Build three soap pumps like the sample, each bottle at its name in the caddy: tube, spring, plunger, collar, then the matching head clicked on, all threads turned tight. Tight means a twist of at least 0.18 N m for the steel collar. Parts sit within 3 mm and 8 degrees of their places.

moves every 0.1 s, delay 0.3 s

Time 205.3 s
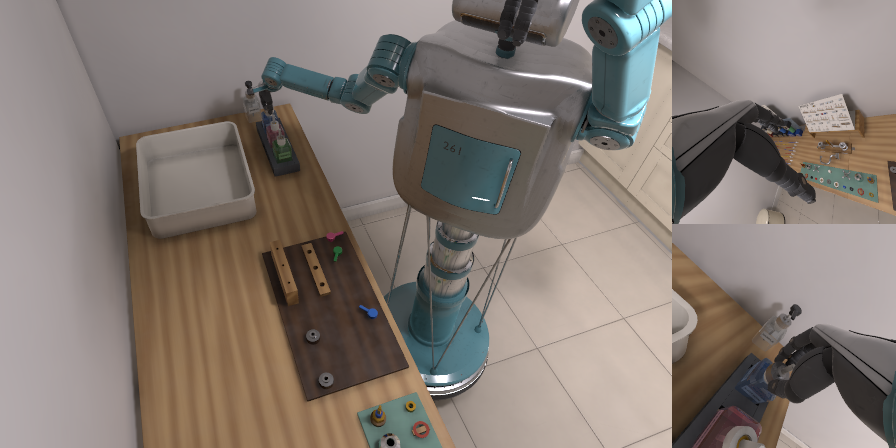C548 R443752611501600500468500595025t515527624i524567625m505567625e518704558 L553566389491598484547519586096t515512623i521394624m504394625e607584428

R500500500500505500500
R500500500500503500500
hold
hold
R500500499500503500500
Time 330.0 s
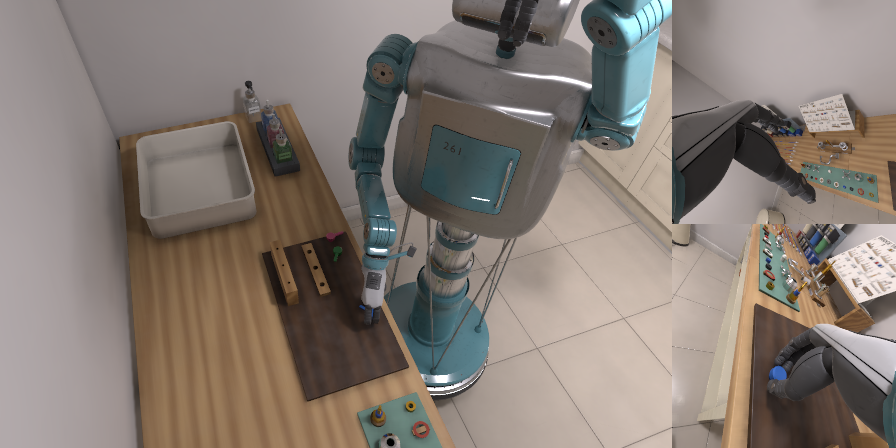C548 R524775419500600500476500403022t515527625i524565625m507565625e522724515 L553566389491598484547519586096t515512623i521394624m504394625e607584429

Rt502515496i499496498m499493498
R499498501t503526492i498492497m499488496
R497489503501501500500t503519494i499495497m500492497
R493479507501503500500t502519494i499492497m500490496
R481475518500509500500t502522492i498489496m500488495
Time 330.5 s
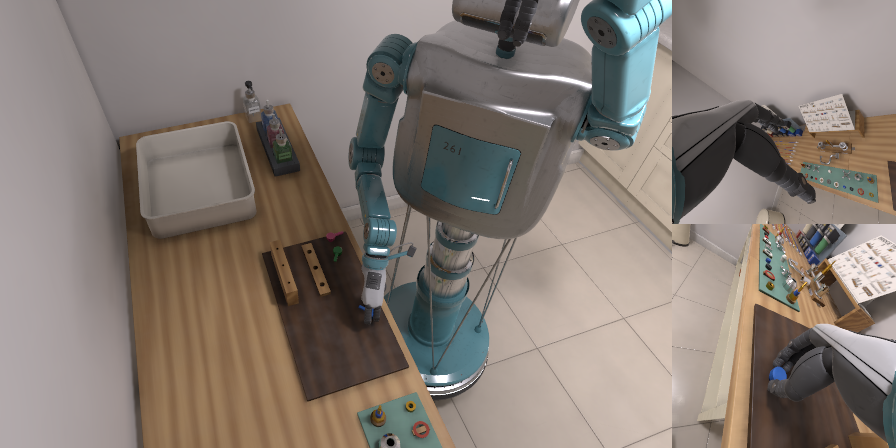C548 R524775419500600500476500403019t515529624i524561625m506564625e522724515 L553566389491598484547519586096t515512623i521394624m504394625e607584429

R469476530500514500500t502523492i498488496m499487495
R462480539500517500500t502525490m499486494
R458484543500518500500t503529488i498486495m499485493
R456487544500518500500t503532486i497485494m500484492
R456488544500518500500i497484494m500483492
